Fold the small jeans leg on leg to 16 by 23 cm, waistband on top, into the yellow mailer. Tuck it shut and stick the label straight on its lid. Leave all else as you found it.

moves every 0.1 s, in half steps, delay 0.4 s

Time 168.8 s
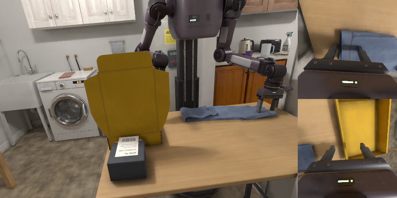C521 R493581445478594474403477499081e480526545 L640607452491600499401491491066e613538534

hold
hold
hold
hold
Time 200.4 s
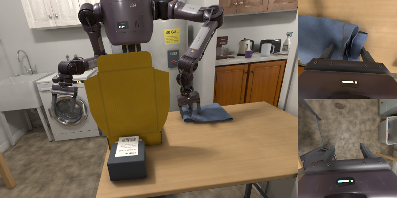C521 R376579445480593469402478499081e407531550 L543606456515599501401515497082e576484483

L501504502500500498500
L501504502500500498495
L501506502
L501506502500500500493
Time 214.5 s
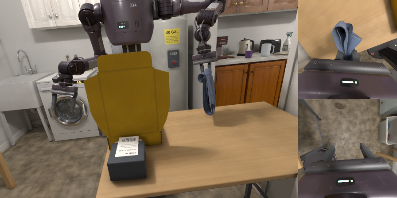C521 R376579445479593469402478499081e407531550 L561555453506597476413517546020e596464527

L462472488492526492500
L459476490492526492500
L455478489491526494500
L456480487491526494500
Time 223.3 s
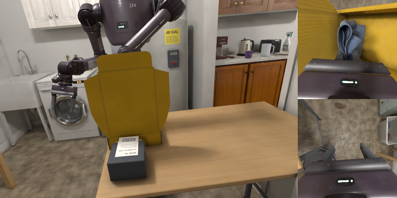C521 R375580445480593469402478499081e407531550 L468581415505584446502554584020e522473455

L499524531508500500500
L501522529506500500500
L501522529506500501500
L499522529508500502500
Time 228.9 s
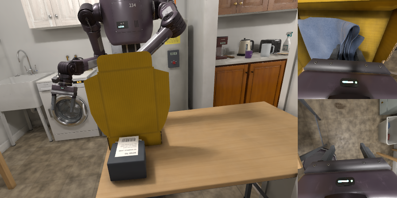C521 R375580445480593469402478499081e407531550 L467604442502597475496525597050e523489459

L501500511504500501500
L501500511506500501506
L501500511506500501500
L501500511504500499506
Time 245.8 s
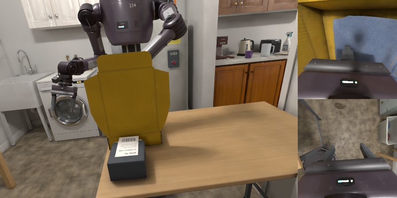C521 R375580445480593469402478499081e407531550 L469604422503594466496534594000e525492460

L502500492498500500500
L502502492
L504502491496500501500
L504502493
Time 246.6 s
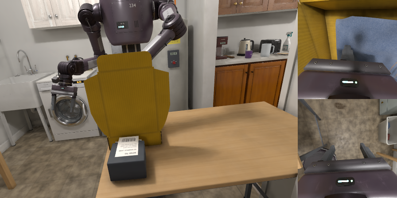C521 R375580445480593469402478499081e407531550 L469604419503593464496536593000e524492460

L502500499
hold
hold
hold
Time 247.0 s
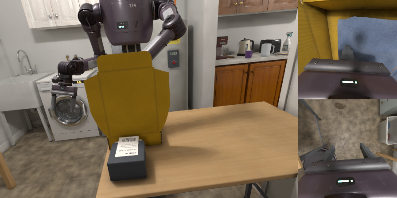C521 R375580445480593469402478499081e407531550 L469604417503593463496537593000e524492460

L502482499
L502464499500500500500
L502458499502500500500
L503458503504500501510
L500454515506500500507
L498452533510500500510e510472492
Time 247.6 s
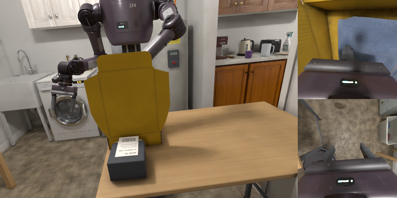C521 R375580445480593469402478499081e407531550 L469603417504593463496537593000e524491460

L496452549514498501500e514472493
L495454563514498501514e516480496
L495466569514498501500
L496476567514498501500
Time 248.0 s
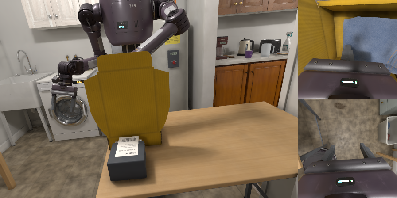C521 R376580444480593469402478499081e407531550 L469593418503594466496534594000e528486458

L497488563512498501500
L498496559512500501505
L496500557512500501500
L494502556510498500500
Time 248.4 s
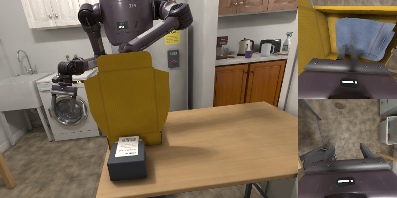C521 R375580445480593469402478499081e407531550 L468584430502597476495525597014e531482457

L496504557510498500500e500506502
L496504557512500503505
L496506557512500503500
L497508555510498500500
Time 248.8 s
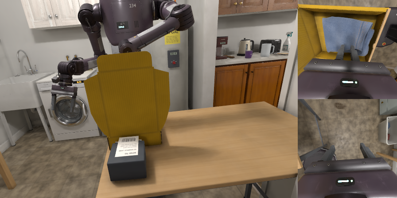C521 R375580445480593469402478499081e407531550 L467582443502599485494515599019e533483458

L497510555510498500500
L495510552510500500500
L498506533
L501500511502500500503
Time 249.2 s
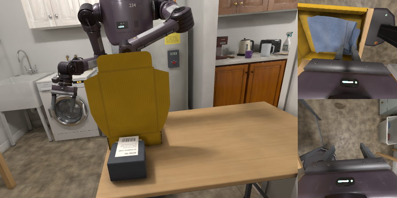C521 R375580445480593469402478499081e407531550 L466584455500600493493507599024e533485459

hold
hold
hold
L501500502
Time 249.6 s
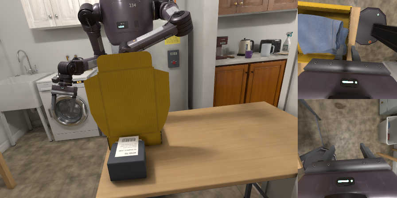C521 R375580445480593469402478499081e407531550 L465586465501600499492501600024e532489460

hold
hold
hold
L501500504
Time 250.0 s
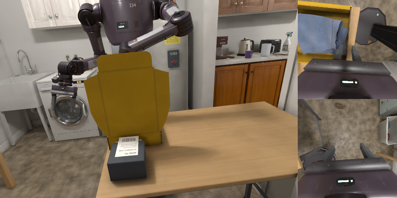C521 R375580445480593469402478499081e407531550 L465586465500600500492500600027e532489460

L499504506
L498508508
L500508508
L500508508
L500508506
L500510506500500500503
L500510506
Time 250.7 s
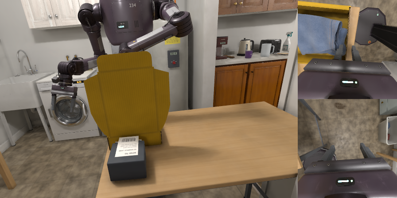C521 R375580445480593469402478499081e407531550 L464587466500600500492500600027e532490460

L500510506
L500510506
L500510506
L501510504
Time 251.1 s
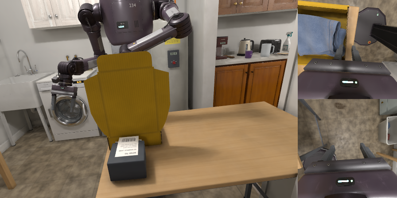C521 R375580445480593469402478499081e407531550 L464589467500600500492500600027e531491461

L501510502
L501508502
L501508504
L501510504
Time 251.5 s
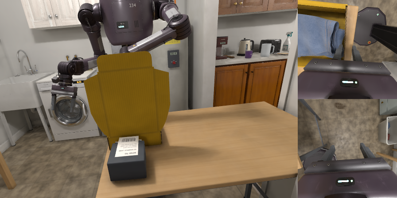C521 R375580445480593469402478499081e407531550 L464591468501600500492500600030e531492461

L501512504
L501510502
L501510502e498500500
L503510503e498500500
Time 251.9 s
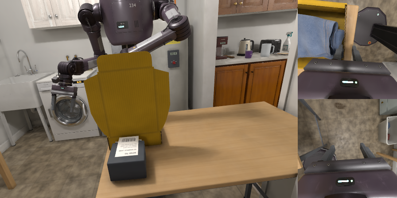C521 R375580445480593469402478499081e407531550 L464594468500600500492500600030e530494462

L501510502e500502500
L501510502e500504502
L501510502e500504502
L501510502
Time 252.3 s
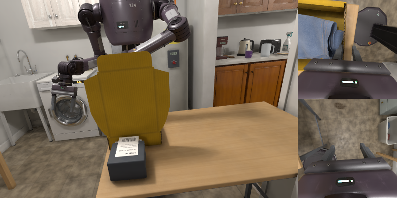C521 R375580445480593469402478499081e407531550 L464596468500600500492500600030e530495462

L501510502
L501510502
L501510502
L501510502
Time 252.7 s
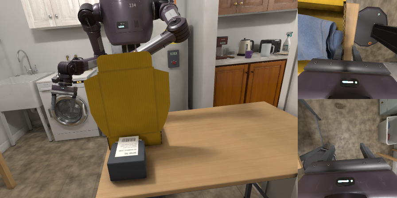C521 R375580445480593469402478499081e407531550 L464599468500600500492500600030e529495462

L501510502
L501510502
L502510500
L502510500
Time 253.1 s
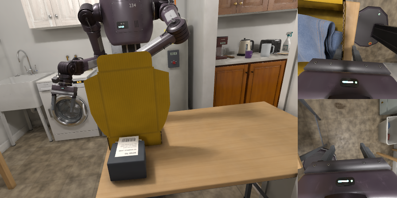C521 R375580445480593469402478499081e407531550 L464601468500600500492500600030e529497463

L501510502
L501510502
L501510502
L501506502
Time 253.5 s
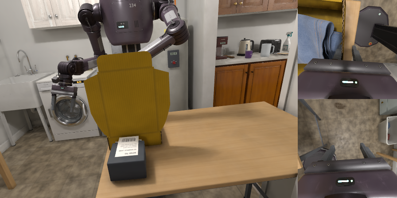C521 R375580445480593469402478499081e407531550 L464604468500600500492500600030e528498463

hold
hold
L500500498
L501500494500500502500
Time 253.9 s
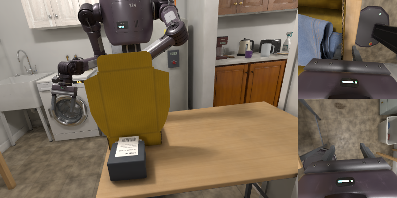C521 R375580445480593469402478499081e407531550 L464606469501600500492500600030e528499464

L502500492
L502500492
L502500492
L502500492
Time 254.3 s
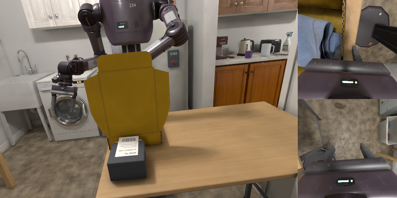C521 R375580445480593469402478499081e407531550 L464607468500600500492500600030e528499464

L502500492
L502500492
L504500493502500500500
L504500493
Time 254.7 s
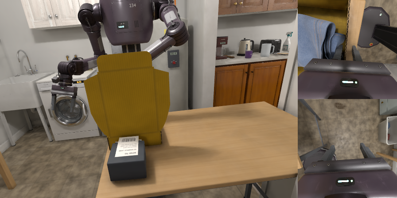C521 R375580445480593469402478499081e407531550 L464607466500600500492500600030e528499464

L504500493
L501500494
hold
hold
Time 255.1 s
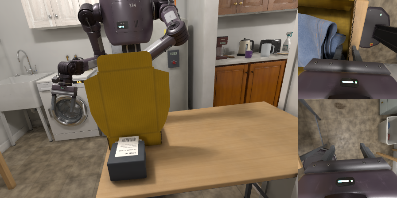C521 R375580445480593469402478499081e407531550 L464607464499600501492499600030e528499464

hold
L502500500
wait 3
L501498511
L501496519498500500500
L501494521
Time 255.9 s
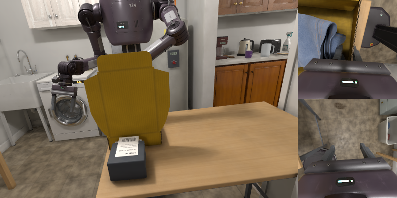C521 R375580445480593469402478499081e407531550 L464607463500600501492499600030e528498464

L500490516
L500480508e501488494
L501468504e504480491
L501454504e509478490
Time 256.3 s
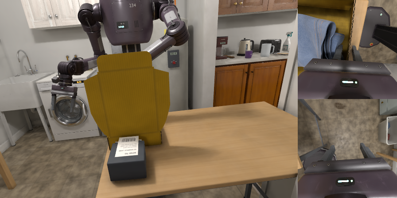C521 R375580444480593469402478499081e407531550 L464606465500600500492500600030e528499464

L501444502e511474488
L501440502
L504440501500500500497
L512446493496500507500
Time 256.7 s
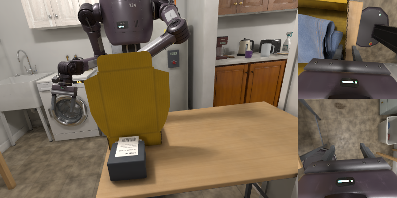C521 R375580445480593469402478499081e407531550 L464601467500600500492500600030e529497463

L525454482492500515493
L543456469492500516500
L555458460493500519497
L561460455493500519500
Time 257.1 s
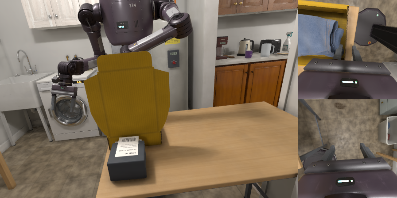C521 R375580445480593469402478499081e407531550 L464588467499600499492501600030e532491461

L563462454492500516497
L561464455492500516500e587462548
L558466459492500515500
L558468459492500515500
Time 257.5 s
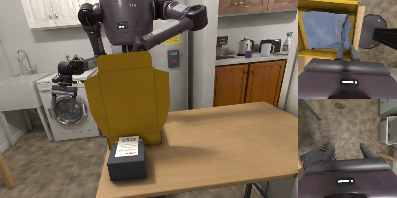C521 R376580445480593469402478499081e407531550 L474579459486599493492505599021e550484463

L558470457492500515495
L560472457492500515500
L563472456490500514500
L565474454490500514500
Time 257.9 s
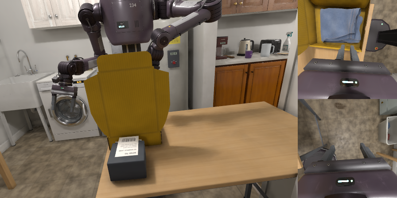C521 R376580445480593469402478499081e407531550 L487571449474596488491510599018e570476474

L560476457493500513500
L537486476496500507500
L510496492498500501503
hold
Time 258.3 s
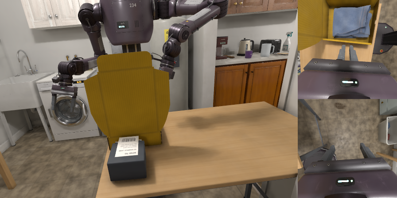C521 R376580445480593469402478499081e407531550 L501565439464591481489516598013e582472488

hold
hold
L499498504500500500496
hold
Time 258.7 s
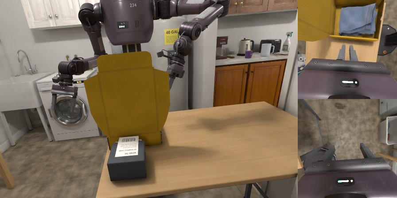C521 R376579445479593469402478499081e407531550 L508562434459589479489518598013e587470494

hold
hold
hold
hold
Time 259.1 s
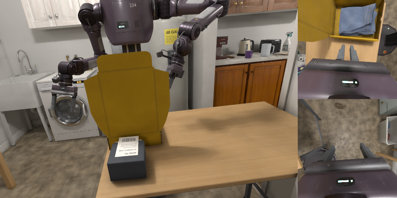C521 R376579445480593469402478499081e407531550 L508562434460589479489518598016e587470494

hold
L498498501
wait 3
L461510515504498493500e475500459
L423520528508498484503
L410524531509500480503
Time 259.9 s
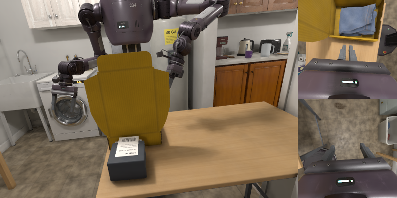C521 R376579445480593469402478499081e407531550 L508562434460589479489518598009e587470494

L416526531509500482497
L425526529509500482500
L434528527509500482491
L440528524509500482500
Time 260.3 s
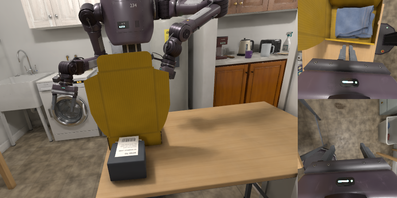C521 R376579445479593469402478499081e407531550 L497565437467593482489515598009e582471486

L447530522509500482500
L450532518508500484500e411516459
L453534515507500487500
L457536514507500489500
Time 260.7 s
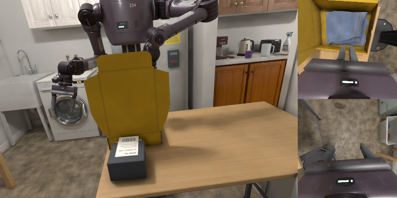C521 R376580445480593469402478499081e407531550 L481572443480597489491510599012e564476469

L464538514507500489500
L472538512507500487500
L482536514507500489500
L491534512
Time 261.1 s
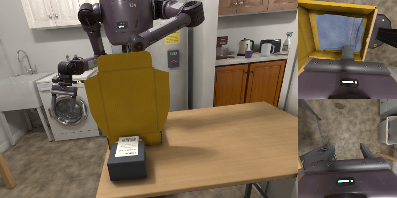C521 R375580445480593469402478499081e407530550 L470579446491600495492504600000e545480460

L498532510500500498500
L502530509
L502528509
L500526508
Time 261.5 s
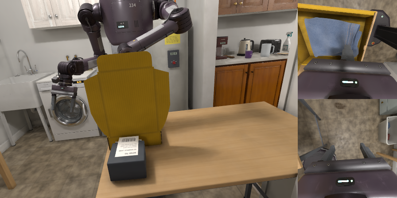C521 R375580445480593469402478499081e407530550 L464588449500600500492500600000e531486459

L500522508
L501514504
hold
hold
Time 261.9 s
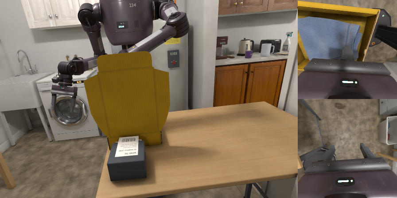C521 R376580445480593469402478499081e407530550 L464595450500600500492500600000e528490460

hold
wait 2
L504500501
hold
L503498503
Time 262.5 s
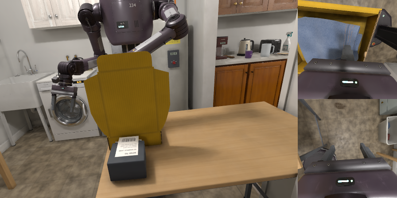C521 R375580445480593469402478499081e407530550 L464597451500600500492500600000e527492460

hold
hold
hold
hold
hold
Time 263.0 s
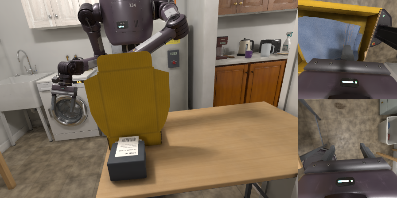C521 R375580445480593469402478499081e407530550 L464597451500600500492500600000e528492460

hold
L501502502
L501504502
L501508502
L503508503
L503508503
L504508501
L502510500
L501510502e494500499
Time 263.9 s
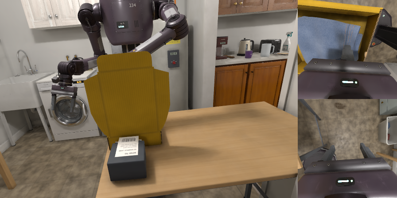C521 R375580445480593469402478499081e407530550 L464598451500600500492500600000e527492461

L501508504
L501506502
L501508502
L501510502
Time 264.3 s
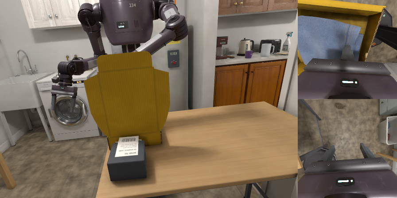C521 R375580445480593469402478499081e407530550 L464600451500600500492500600000e527493461

L502512500498500500500
L502512500
L501498502500500500500
hold
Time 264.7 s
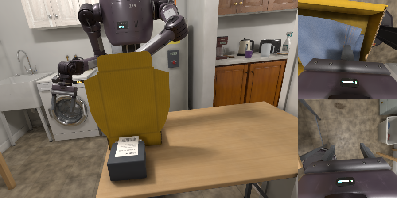C521 R375580445480593469402478499081e407531550 L464602451500600500492500600000e526493461

L502502500
hold
hold
hold
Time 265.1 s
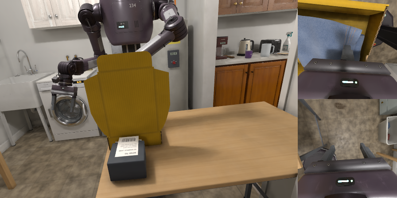C521 R375580445480593469402478499081e407531550 L464602451500600500492500600000e526494461

hold
hold
Re488500499
Re479498501
